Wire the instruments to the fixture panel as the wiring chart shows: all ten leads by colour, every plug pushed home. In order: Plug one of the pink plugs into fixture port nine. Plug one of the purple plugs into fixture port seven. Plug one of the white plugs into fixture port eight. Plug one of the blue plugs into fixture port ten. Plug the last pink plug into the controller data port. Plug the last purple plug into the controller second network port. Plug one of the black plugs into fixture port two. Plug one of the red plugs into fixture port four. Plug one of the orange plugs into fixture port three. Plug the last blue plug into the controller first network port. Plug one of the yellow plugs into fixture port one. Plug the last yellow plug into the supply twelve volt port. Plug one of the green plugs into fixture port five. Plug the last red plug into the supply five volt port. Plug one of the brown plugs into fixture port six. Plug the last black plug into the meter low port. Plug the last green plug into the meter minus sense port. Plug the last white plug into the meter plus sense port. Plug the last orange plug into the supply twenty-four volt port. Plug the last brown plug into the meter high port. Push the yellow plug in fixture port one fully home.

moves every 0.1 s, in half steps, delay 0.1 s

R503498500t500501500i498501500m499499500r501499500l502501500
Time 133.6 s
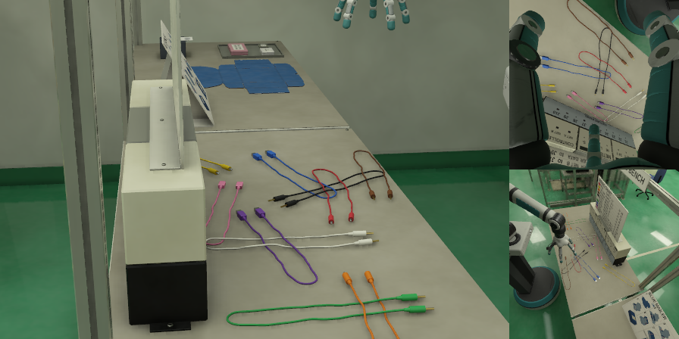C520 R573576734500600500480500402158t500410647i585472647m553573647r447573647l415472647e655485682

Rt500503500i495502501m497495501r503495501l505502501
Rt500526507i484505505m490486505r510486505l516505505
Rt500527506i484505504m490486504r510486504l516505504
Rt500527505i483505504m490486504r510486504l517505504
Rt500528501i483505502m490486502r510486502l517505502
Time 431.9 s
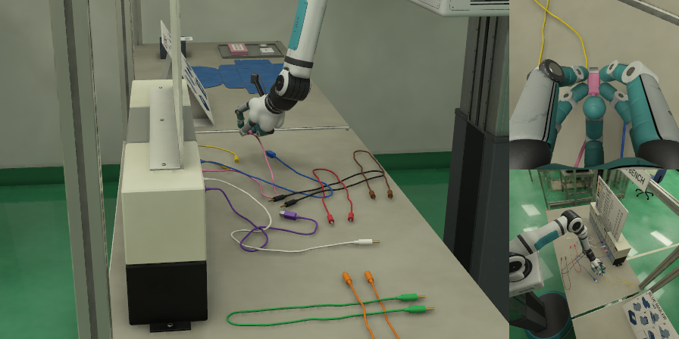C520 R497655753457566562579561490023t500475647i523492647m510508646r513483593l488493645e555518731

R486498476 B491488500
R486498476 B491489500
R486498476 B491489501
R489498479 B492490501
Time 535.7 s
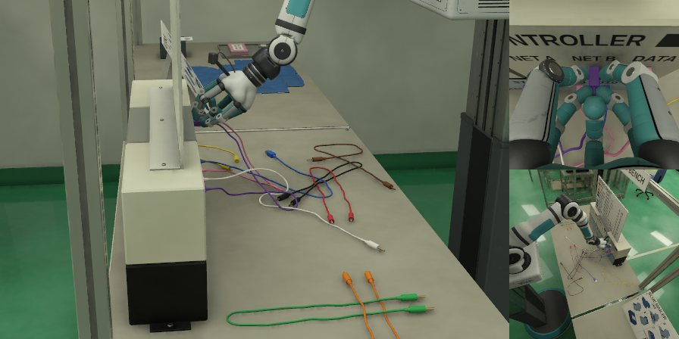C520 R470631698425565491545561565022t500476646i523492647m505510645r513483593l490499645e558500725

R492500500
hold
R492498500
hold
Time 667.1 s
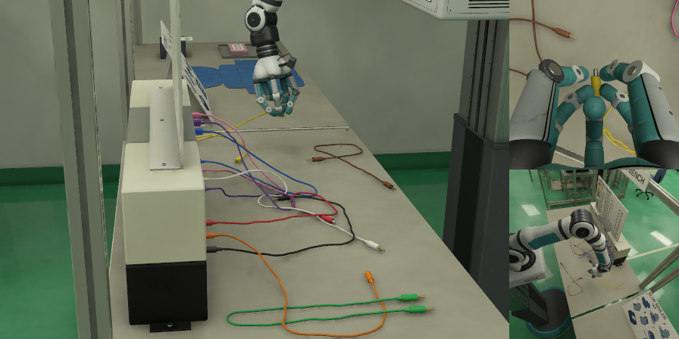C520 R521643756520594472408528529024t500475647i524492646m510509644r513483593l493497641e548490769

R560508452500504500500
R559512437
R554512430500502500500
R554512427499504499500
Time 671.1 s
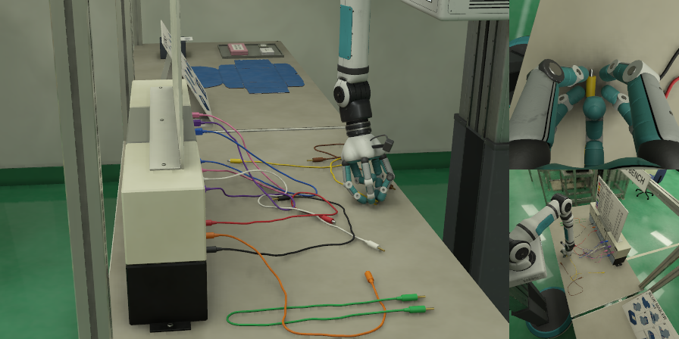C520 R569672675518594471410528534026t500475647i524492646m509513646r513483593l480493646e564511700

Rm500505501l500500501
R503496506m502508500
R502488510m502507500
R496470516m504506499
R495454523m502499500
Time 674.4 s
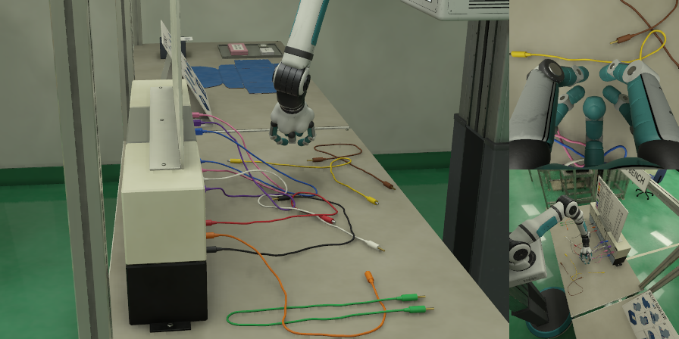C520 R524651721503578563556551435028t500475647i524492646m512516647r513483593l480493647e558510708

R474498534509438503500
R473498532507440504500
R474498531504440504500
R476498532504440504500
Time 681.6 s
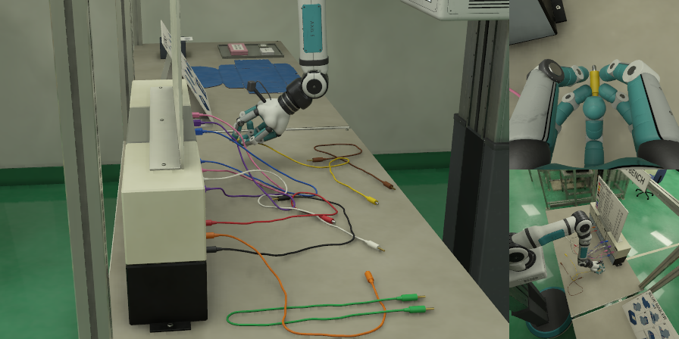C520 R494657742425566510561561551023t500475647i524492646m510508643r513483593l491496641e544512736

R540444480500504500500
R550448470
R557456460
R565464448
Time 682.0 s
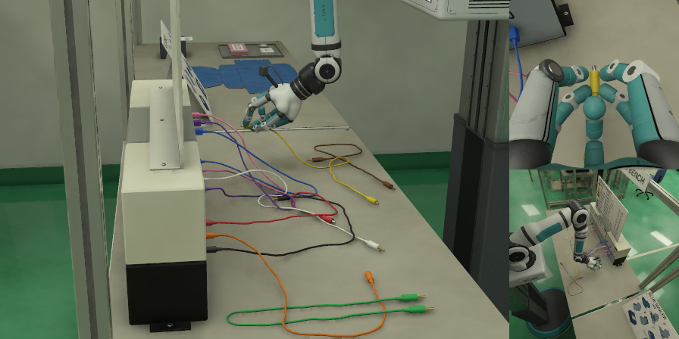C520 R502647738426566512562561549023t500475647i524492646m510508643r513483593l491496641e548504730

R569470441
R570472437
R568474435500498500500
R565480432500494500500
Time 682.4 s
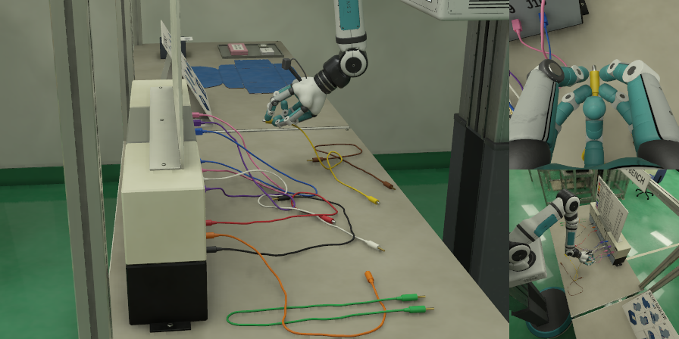C520 R518639723426566512562561550023t500475647i524492646m510508643r513483593l491496641e561496710

R564486431500490500500
R560490427500486500500
R557494424500486500500
R550498432500486500500
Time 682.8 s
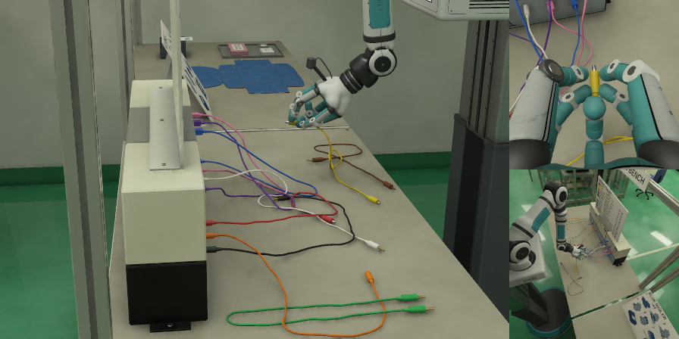C520 R532637707425566506557561555023t500475647i524492646m510508643r513483593l491496641e576494696

R542498440500486500500
R530498459500490500500
R520498475499494499500
R510500490499496499500
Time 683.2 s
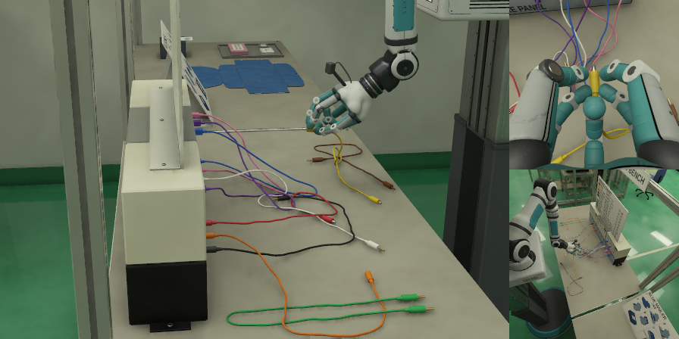C520 R540636695424565500553561559023t500475647i524492646m510508643r513483593l491496641e584494690

hold
R501498501
hold
hold
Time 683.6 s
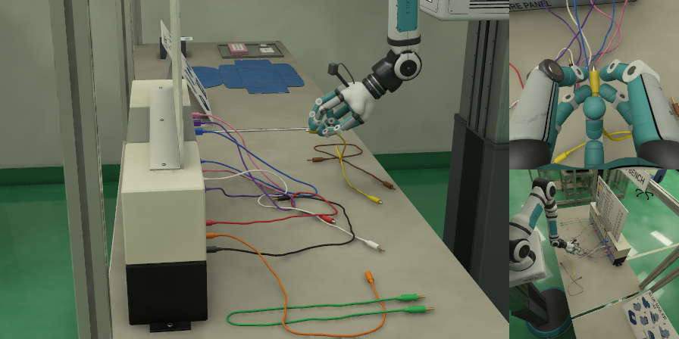C520 R540636694425566499552561560023t500475647i524492646m510508643r513483593l491496641e584494690

B501504500
B501511500
B502519500
B504526500
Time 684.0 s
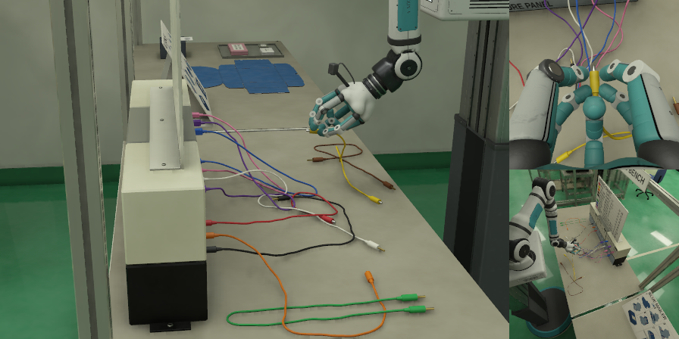C520 R540636691425566499552561560023t500475647i524492646m510508643r513483593l491496641e584494686

B505533501
B505540501
B506545500
B507550500
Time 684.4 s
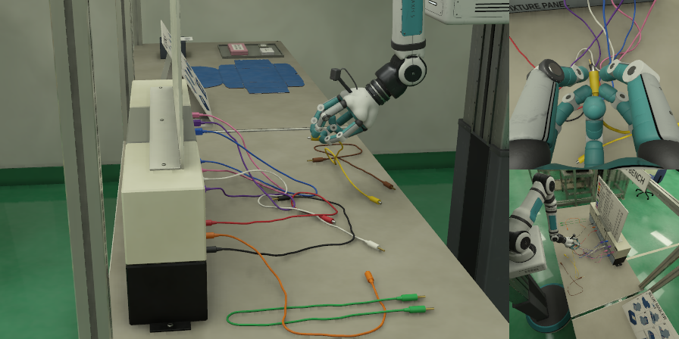C520 R540636675425566498552561560023t500475647i524492646m510508643r513483593l491496641e584494669

B507554501
B508558501
B508561500
B508562500
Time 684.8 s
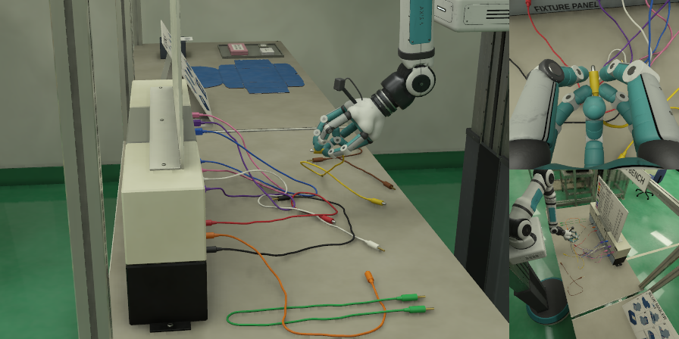C520 R540636651425566498552561560023t500475647i524492646m510508643r513483593l491496641e584494643

B508562501
B509561501
B508560501
B508558501
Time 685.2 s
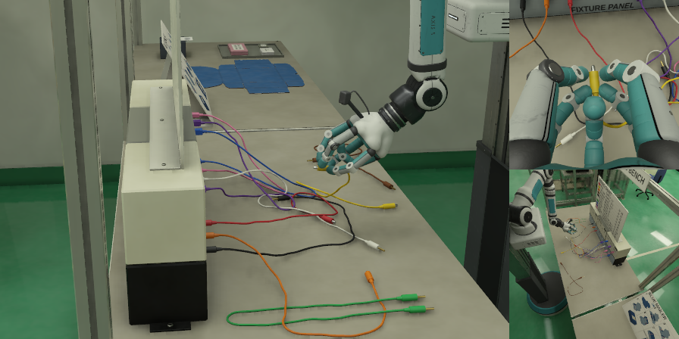C520 R540636623425566498552561560023t500475647i524492646m510508643r513483593l491496641e584494616

B507554500
B507550500
B506545501
B505539501
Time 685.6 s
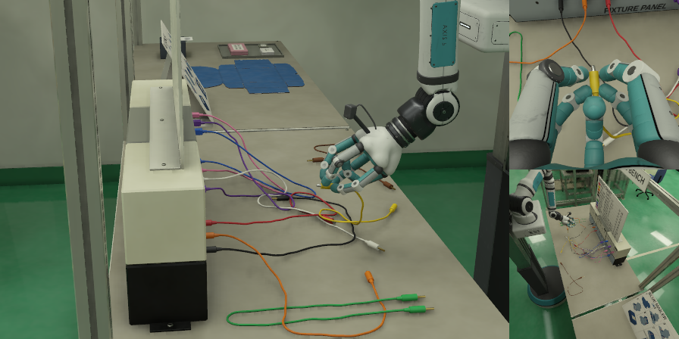C520 R540636600425566498552561560023t500475647i524492646m510508643r513483593l491496641e583494594

B504532500
B504525500
B503518500
B501510500
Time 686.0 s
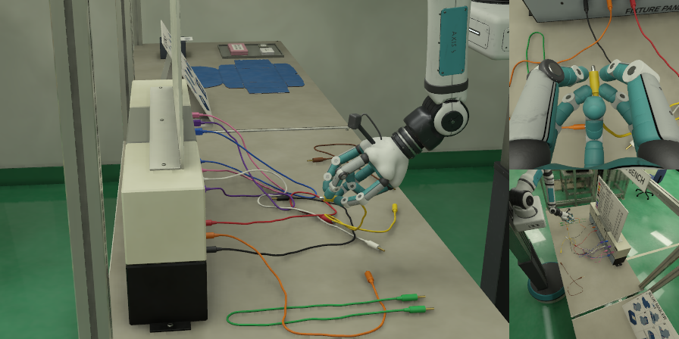C520 R540636586425566498552561560023t500475647i524492646m510508643r513483593l491496641e583494582

hold
hold
hold
hold
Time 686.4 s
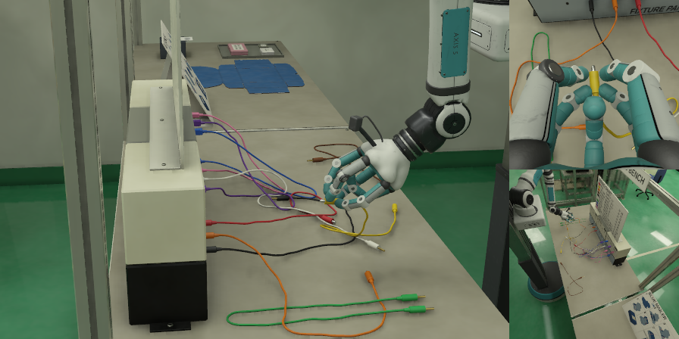C520 R540636585425566498552561560023t500475647i524492646m510508643r513483593l491496641e583494582

hold
R501498501
hold
R494500500
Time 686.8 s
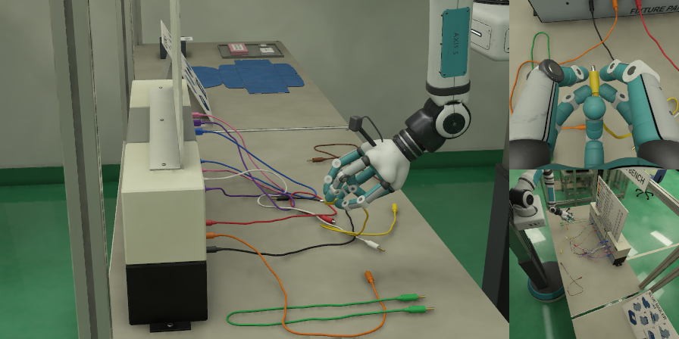C520 R540636585425566498552561560023t500475647i524492646m510508643r513483593l491496641e584494582

R483506495
R464512489
R446518482
R427524473
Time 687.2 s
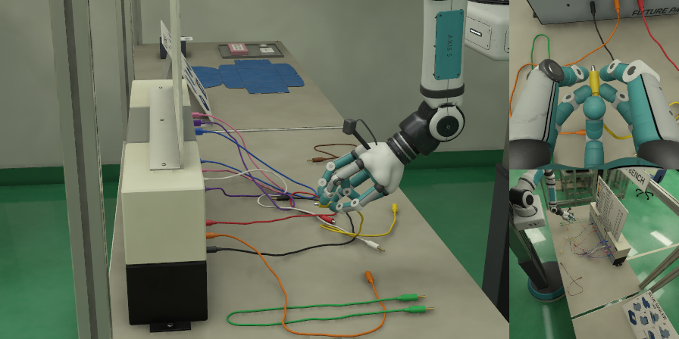C520 R535638583425566498552561560023t500475647i524492646m510508643r513483593l491496641e581495583

R417530469500498497500
R411532467
R411532467
R414532466
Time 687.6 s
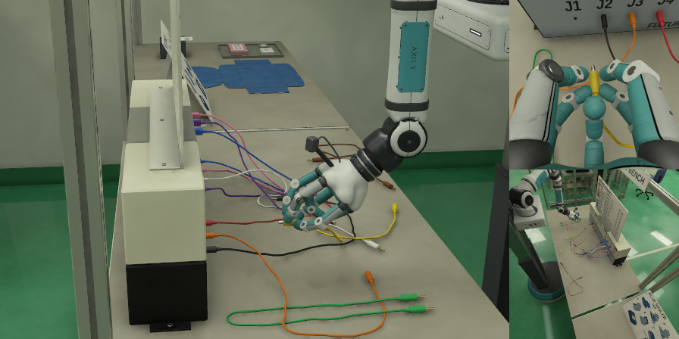C520 R517645576426567498552560561023t500475647i524492646m510508643r513483593l491496641e571502587

R417532469500498500500
R427534476
R437536483
R453534489
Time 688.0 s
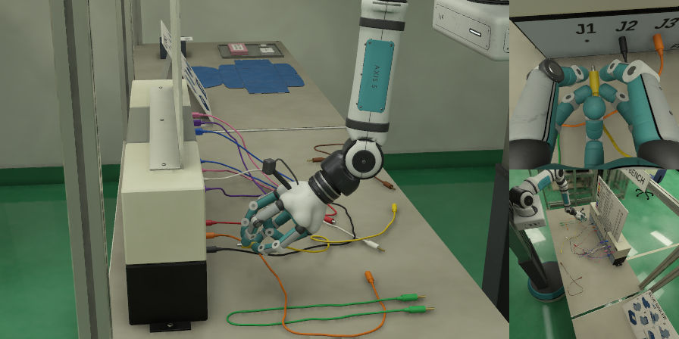C520 R497654569426567498552560561023t500475647i524492646m510508643r513483593l491496641e563515591

R466528496
R479516499
R487506499
R494502500
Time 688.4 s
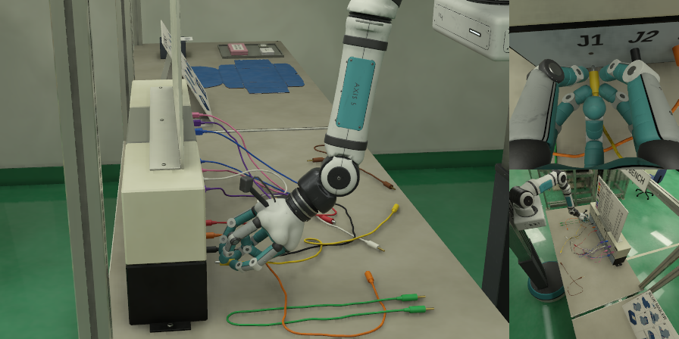C520 R490659567426567498552560561023t500475647i524492646m510508643r513483593l491496641e561521592

hold
hold
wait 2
R499496501
R494496500
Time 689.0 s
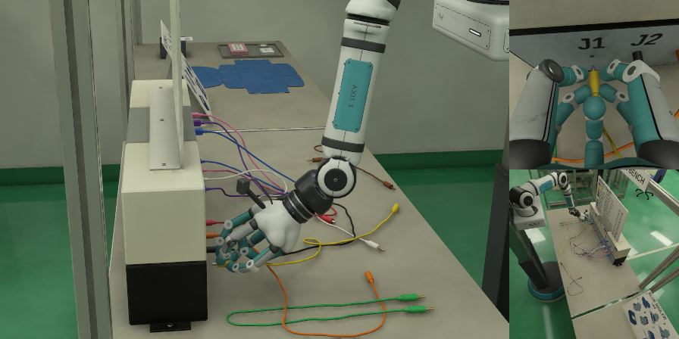C520 R489660567426567497552560561023t500475647i524492646m510508643r513483593l491496641e561522592

R489496500499502499500
R487496502
R487496502
R489496500
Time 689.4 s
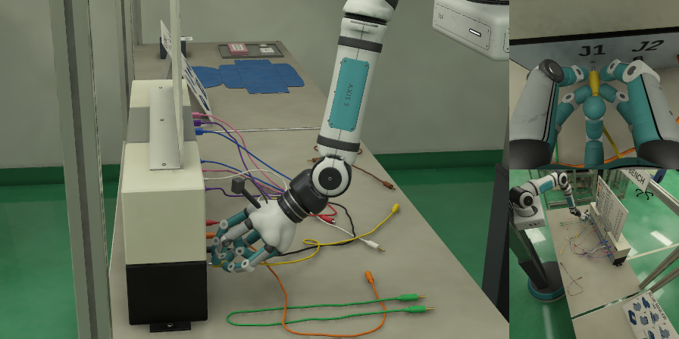C520 R487660567426567498553560560023t500475647i524492646m510508643r513483593l491496641e560522593

R492496500
R494498500
hold
hold
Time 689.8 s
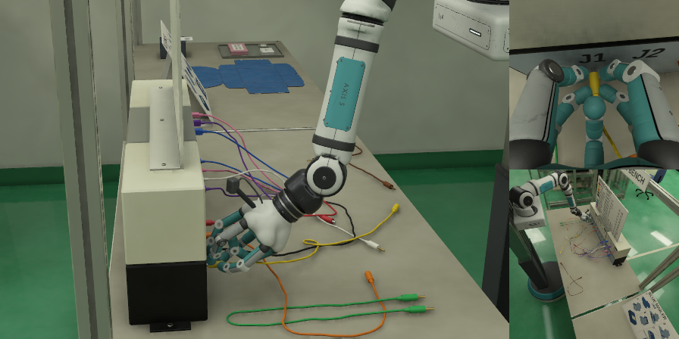C520 R485660566426567498553560560023t500475647i524492646m510509643r513483593l491497641e560523593

hold
R496496502500500508500
R494496500499500516500
R493498499499500518500
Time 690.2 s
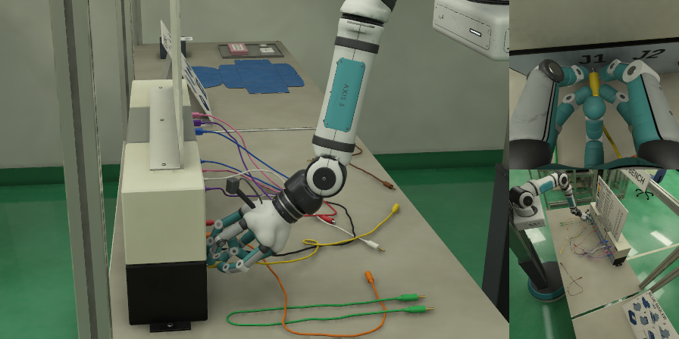C520 R485660567425566498552561561023t500475647i524492646m509509643r513483593l490498641e560523593

R493496499499500518500
hold
hold
R494496500500500503500
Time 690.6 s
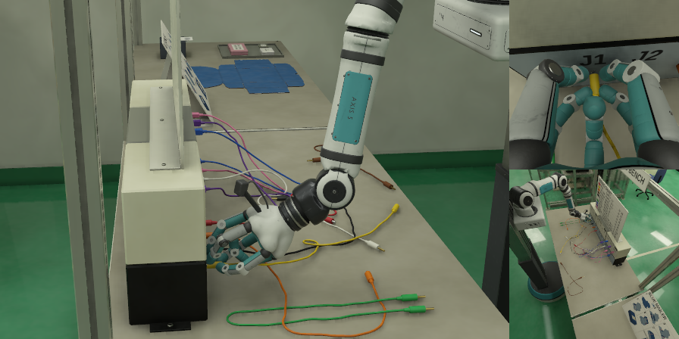C520 R484660566419558498545566560024t500475647i524492646m509510643r513483593l490499641e561528592

hold
hold
R494494500m500501498l498499499
Rm504506500l493498500
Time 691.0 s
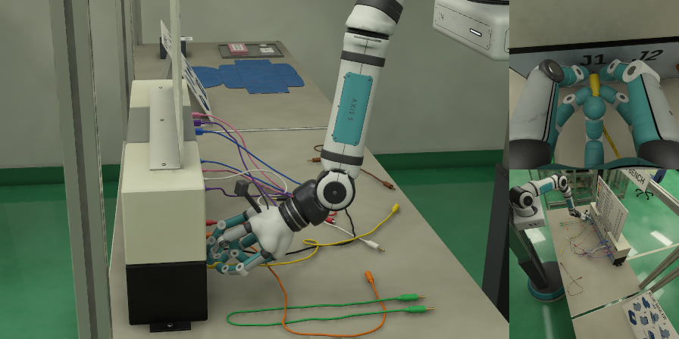C520 R484660566418558498545566560024t500475647i524492646m509511643r513483593l490499641e561528592

Rl493497500
Rm504506500l493497500
Rt500499501m504506500l493498500
Rm502503500l493498501
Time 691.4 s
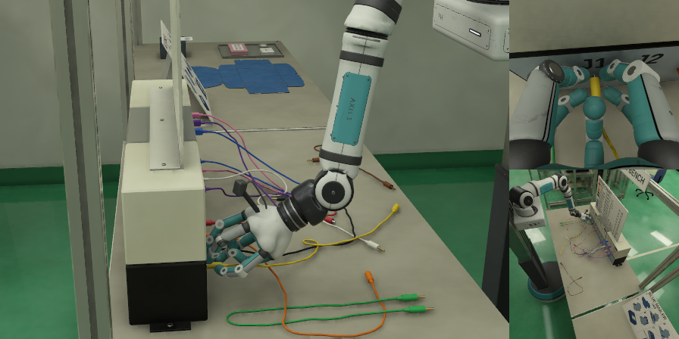C520 R483659566418557498544566560028t500477646i524492646m514517642r513483593l482496641e561528592

Rt500499500m501501500
Rl498499501
hold
hold
R504498504500498497500
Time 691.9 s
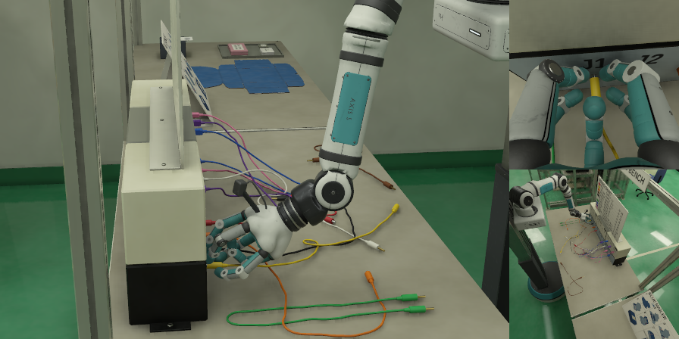C520 R483659566418557498544566560030t500477646i524492646m515519643r513483593l477494642e561528592

R509498505500494494500t500499501
R513498507500492492500t500499501m499499502l501500502
R517500508500490489500m497498502l504500502
R516500506500490492500m497497501l505501501
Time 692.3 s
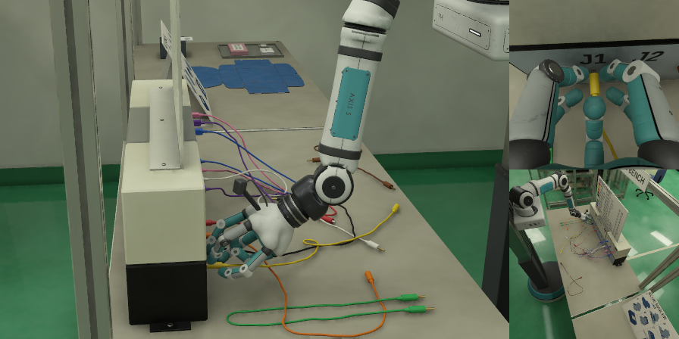C520 R485660567421561494545564562030t500475647i524492646m515518644r513483593l477494643e560526593

R512500505500492494500m498498502l504500502
R509500505l501500502
Rl500499502
hold
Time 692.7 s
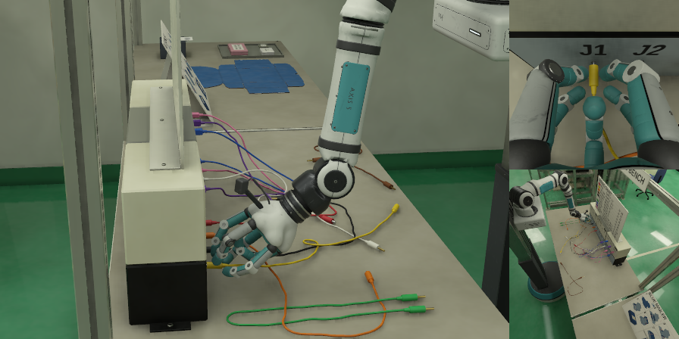C520 R487660567424564491544562565028t500475647i524492646m512516646r513483593l481494646e559523594

hold
Rm494493498l509503498
hold
Rm494492498l509503498
Rm494492496l510503496
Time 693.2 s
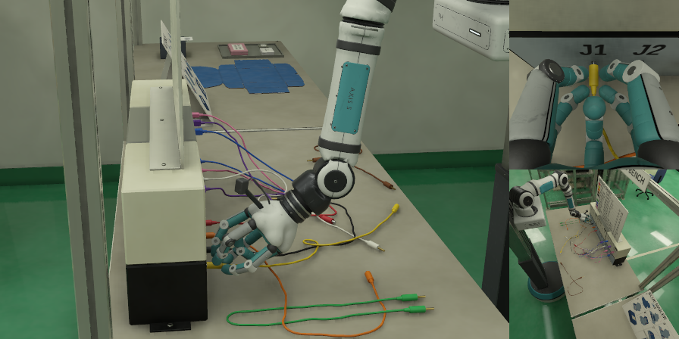C520 R487660567424564491544562565023t500475647i524492646m507510645r513483593l489496645e559523594

Rm494491495l510503495
Rm493491494l511504494
hold
hold
Rl509505494
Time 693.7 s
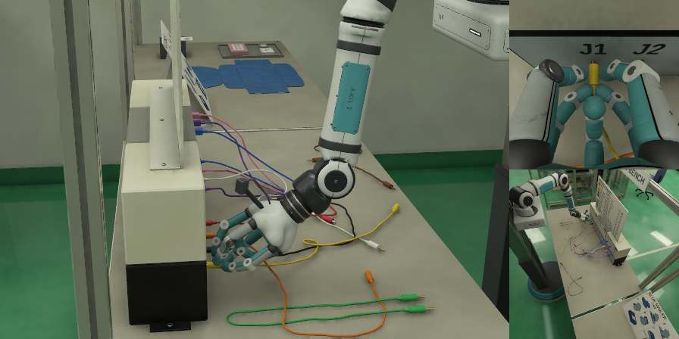C520 R488660567424564491544562565021t500475647i524492646m506507644r513483593l492496644e559523594

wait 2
R497492503
R494490500
R492490500
R489490500500500500500
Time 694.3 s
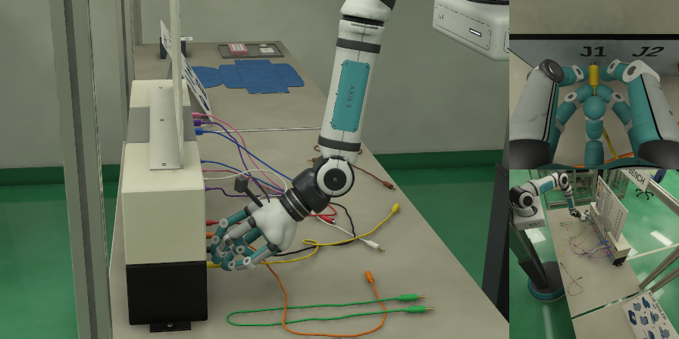C520 R487659567424564491544562565021t500475647i524492646m505507644r513483593l492497644e559522594

R486490501
R484492499
hold
Rl511501494
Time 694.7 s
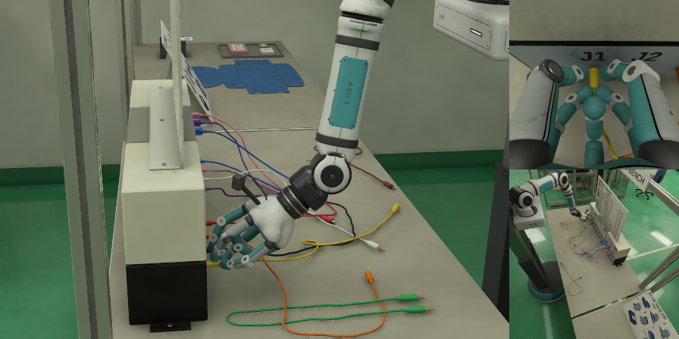C520 R486658567424565491545561565021t500475647i524492646m505508644r513483593l491499644e559521595

hold
hold
R486496498
R483496498
R480496498
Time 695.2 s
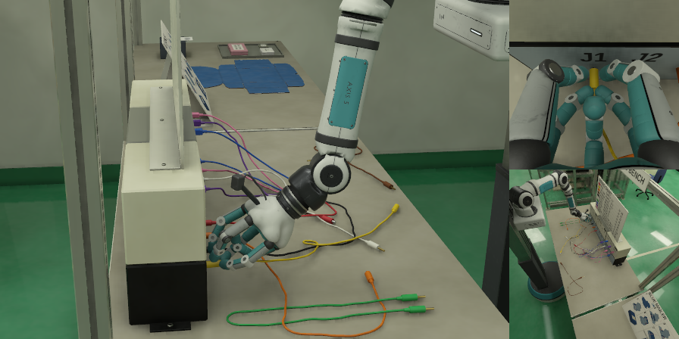C520 R486658567424565491545561565021t500475647i524492646m504509644r513483593l491499644e559521595

R480496498
R484496499
R487496499
R492498500
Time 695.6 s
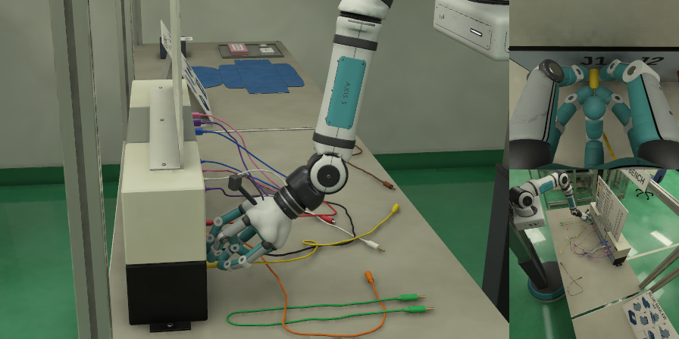C520 R485658567424565491545561565021t500475647i524492646m504509644r513483593l490500644e559522595

R496500499
R497500500
hold
hold
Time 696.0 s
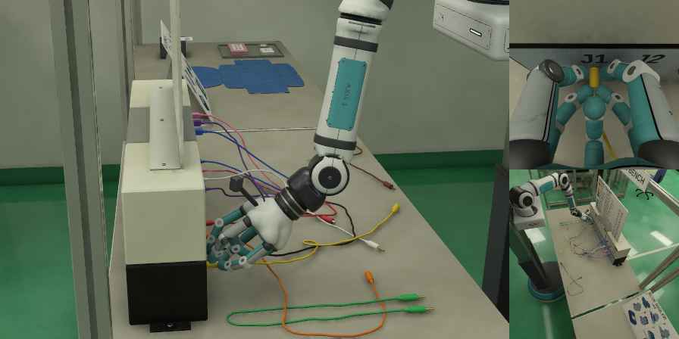C520 R485659567424565491545561565021t500475647i524492646m505508644r513483593l491498644e559522595

Rm504505500l494498500
hold
Rm504506500l493498500
Rm504506500l493498500
Rm504506500l493498500
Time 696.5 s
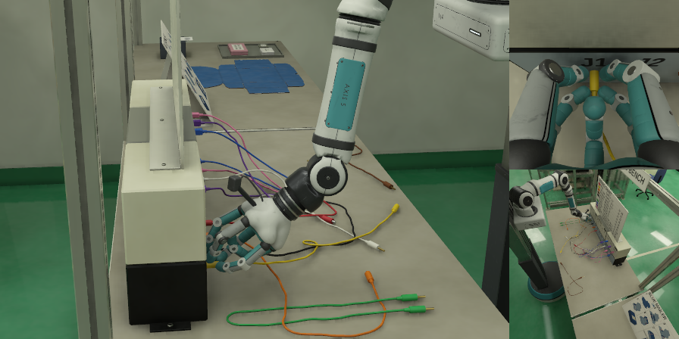C520 R484659567424564491545562565025t500475647i524492646m508513644r513483593l485496644e559522595

Rm504504502l495498502
Rm502502502
Rm501500502l500499502
hold
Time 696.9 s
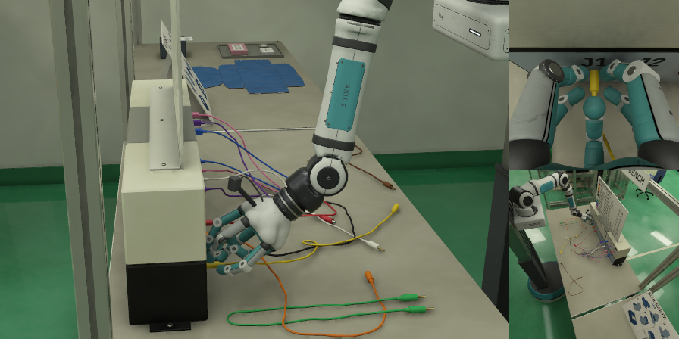C520 R484659567424564491544562565029t500475647i524492646m513517646r513483593l480494646e559522595

Rl501500501
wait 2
R504492504
R510486504
R521476503
R533470506499502499500
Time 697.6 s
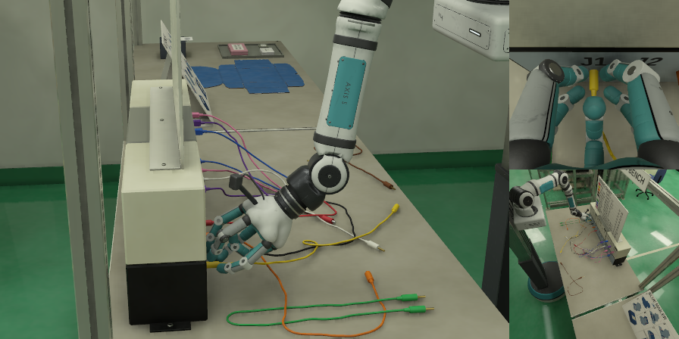C520 R486657567424564491544562565029t500475647i524492646m512517646r513483593l480494647e559519594

R546466515500508497500
R560468526501516499500
R571476538501526499500
R575486551500538497500
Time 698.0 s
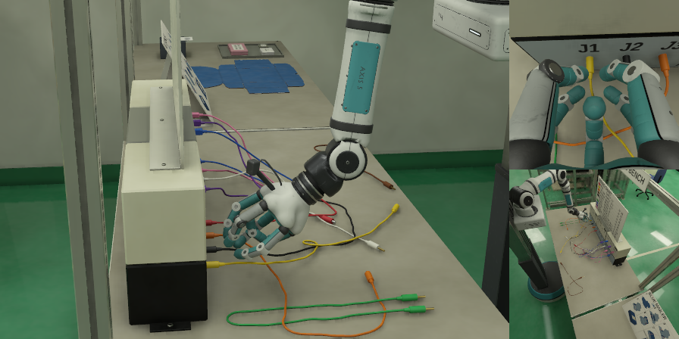C520 R497650571424565497550561561029t500475647i524492646m512517646r513483593l481494647e564510591

R576492562500550500500
R576498571500556500500
R576500574500558500500
R576500574501560501500
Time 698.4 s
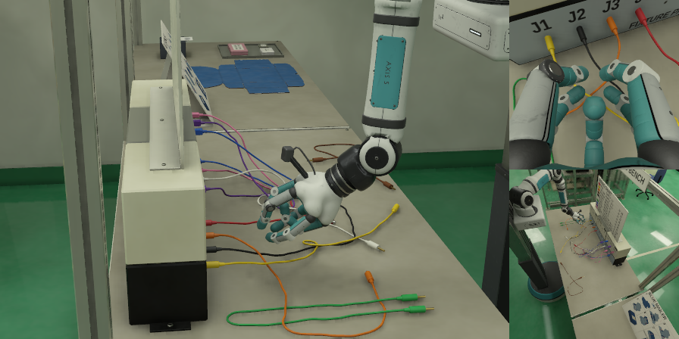C520 R513649585429566524569561538029t500475647i524492646m512517646r513483593l481494647e571508585

R578500575503560500500
R576500576501560499500
R575500575501560499500
R575500575501560499500
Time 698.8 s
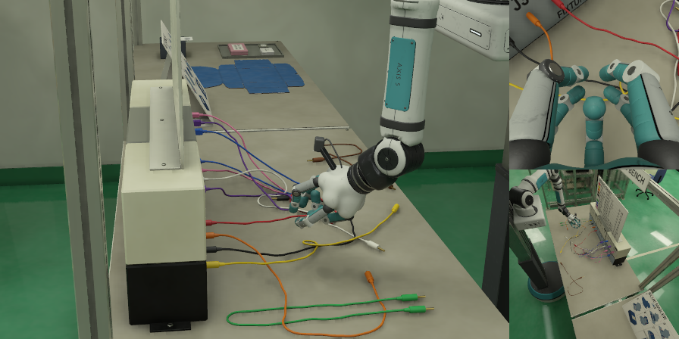C520 R529649602445566552579561506029t500475647i524492646m512517646r513483593l481494647e574508583

R575502575500560500500
R574502577500560500500
R574500577501560499500
R574500579501560499500
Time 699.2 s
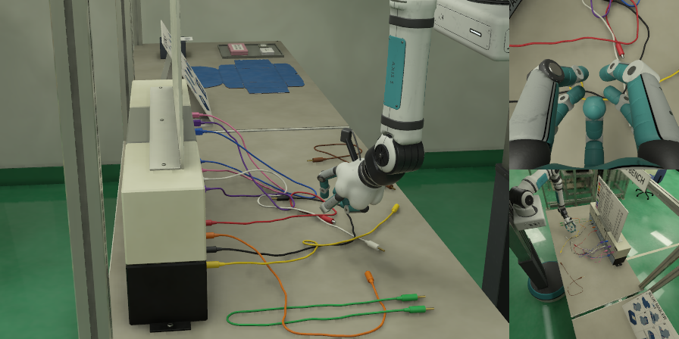C520 R546650619472565570574561472029t500475647i524492646m512517646r513483593l481494647e571508586

R574500579500560500500
R574502579499560499500
R572502575499560499500
R569506575500556500500
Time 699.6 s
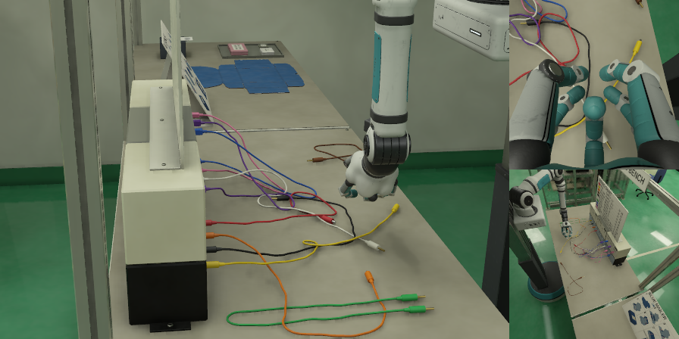C520 R560650633501566575558561446029t500475647i524492646m512517646r513483593l481494647e565507591

R560518564500548500500
R549530551500538500500
R531540534501524499500
R518544519499514499500
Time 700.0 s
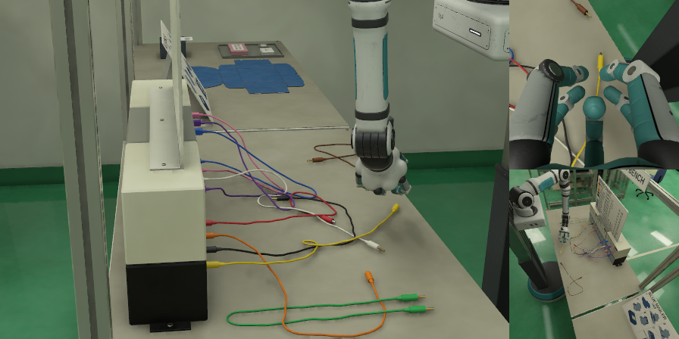C520 R574654647527566570535561429029t500475647i524492646m512517646r513483593l481494647e555511602

R509538508
R502526504
R501514501500500500500
R501504501
